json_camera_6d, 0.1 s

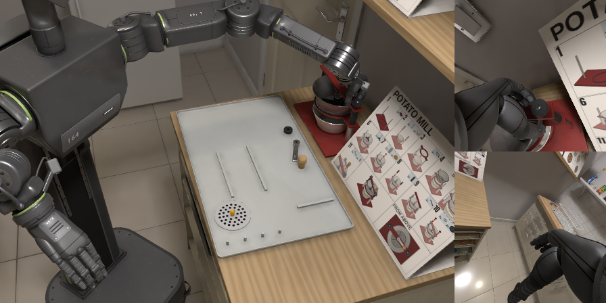R -257 190 792, -1 71 70, 84 39 -38, 81, tips 13 -10 103, 18 89 104, 3 90 105, -11 90 102, -24 88 86. L 371 -152 1332, 0 71 70, -69 51 -51, 42, tips 13 -12 104, 18 -66 105, 3 -66 105, -10 -67 102, -23 -69 92. Base. Camera 1012, 0 -71 -70
{"right": {"position": [-0.257, 0.190, 0.792], "rotation": [0.544, -0.587, 0.600, 0.839, 0.387, -0.383], "gripper": 0.081, "thumb": [0.013, -0.010, 0.103], "index": [0.018, 0.089, 0.104], "middle": [0.003, 0.090, 0.105], "ring": [-0.011, 0.090, 0.102], "little": [-0.024, 0.088, 0.086]}, "left": {"position": [0.371, -0.152, 1.332], "rotation": [0.721, 0.485, -0.495, -0.693, 0.508, -0.512], "gripper": 0.042, "thumb": [0.013, -0.012, 0.104], "index": [0.018, -0.066, 0.105], "middle": [0.003, -0.066, 0.105], "ring": [-0.010, -0.067, 0.102], "little": [-0.023, -0.069, 0.092]}, "base": [0.000, 0.000, 0.000]}

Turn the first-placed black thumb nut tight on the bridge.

{"right": {"position": [-0.257, 0.190, 0.792], "rotation": [0.544, -0.587, 0.599, 0.839, 0.386, -0.384], "gripper": 0.081, "thumb": [0.013, -0.010, 0.103], "index": [0.018, 0.089, 0.104], "middle": [0.003, 0.090, 0.105], "ring": [-0.011, 0.090, 0.102], "little": [-0.024, 0.088, 0.086]}, "left": {"position": [0.375, -0.134, 1.314], "rotation": [0.721, 0.487, -0.493, -0.693, 0.505, -0.514], "gripper": 0.042, "thumb": [0.012, -0.012, 0.104], "index": [0.018, -0.066, 0.106], "middle": [0.003, -0.067, 0.105], "ring": [-0.010, -0.067, 0.102], "little": [-0.023, -0.069, 0.092]}, "base": [0.000, 0.000, 0.001]}
